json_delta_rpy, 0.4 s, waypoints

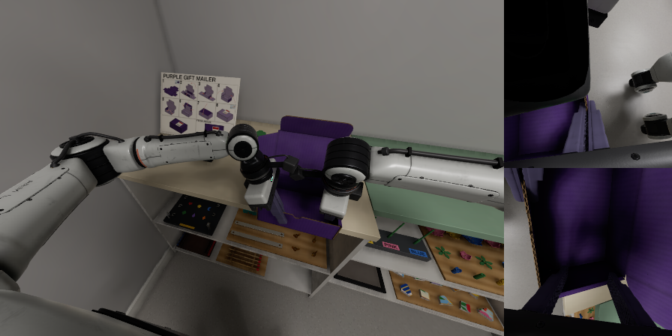R 493 -126 927, 40 -22 -89, 89 -14 43, 71. L 423 6 906, 0 -42 -91, -100 3 -1, 3. Base. Head 15 42. Camera 148 22 1329, 72 19 -67, 26 -97 0

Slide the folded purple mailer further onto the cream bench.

{"right": {"position": {"x": -1.9, "y": 2.7, "z": 12.7}, "rotation": {"roll": -0.5, "pitch": -0.9, "yaw": 0.0}}, "left": {"position": {"x": 0.5, "y": 1.4, "z": -0.2}, "rotation": {"roll": 0.0, "pitch": 0.5, "yaw": 0.3}, "grip": 0.00}, "base": {"forward": 0.2, "left": 0.0, "turn_left": 0.0}, "head": {"pan": -0.1, "tilt": 0.0}}
